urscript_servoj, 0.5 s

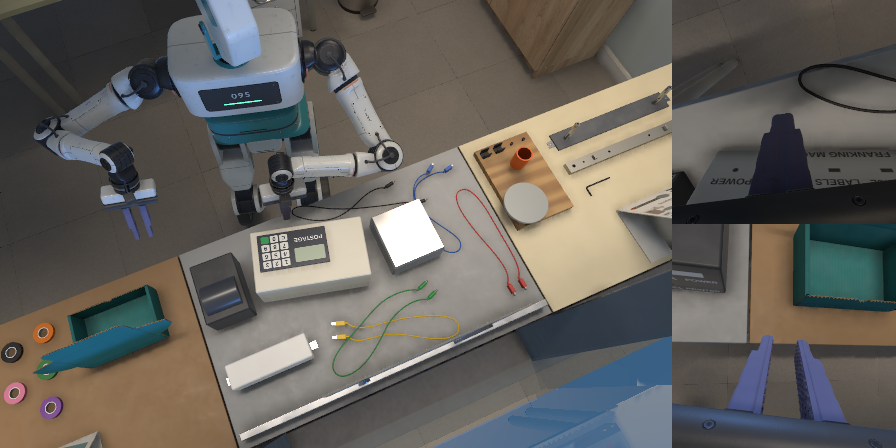R joints 38 69 -23 137 -114 104 40, 409 -332 210, 42 -11 -90, 13 -98 18, 24. L joints 58 28 -75 123 -123 100 94, 354 58 65, 13 -6 -99, -12 99 -8, 0. Torso joints 361. Base. Camera 907 164 1458, -34 3 -94, 13 99 -1
servoj([0.6643, 1.2036, -0.4017, 2.3931, -1.9983, 1.8091, 0.6988]) # right
rq_move(207) # right
servoj([1.0045, 0.4812, -1.3119, 2.1423, -2.1451, 1.7409, 1.6400]) # left
rq_move(255) # left
set_torso([0.361])
set_base([0.000, 0.000, 0.0000])

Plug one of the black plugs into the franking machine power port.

servoj([0.6652, 1.2030, -0.4024, 2.3936, -1.9993, 1.8108, 0.6994]) # right
servoj([0.8003, 1.0302, -1.0258, 2.3155, -1.9740, 1.5062, 1.8476]) # left
rq_move(217) # left
set_base([0.000, 0.000, 0.0001])
